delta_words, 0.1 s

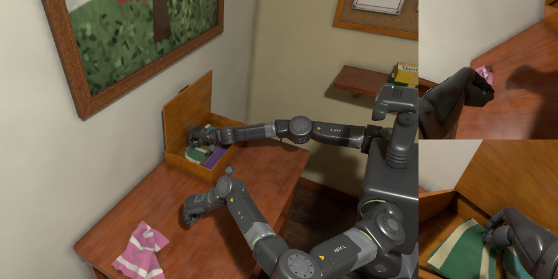R -86 937 1146, -45 86 24, -76 -51 40, 0, tips 15 38 124, 22 52 126, 5 53 126, -13 48 122, -27 49 109. L -45 864 663, -7 100 2, 97 7 -23, 0, tips 15 -41 125, 21 -51 126, 4 -50 125, -13 -51 122, -27 -53 109. Camera 982, 0 62 78, 100 0 0

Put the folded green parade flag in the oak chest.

R right 0 tipaway 0t502515494i498493497m500497497r500504500l499504500 L right 0t500497499i500503499m500501499r500500500l500500500
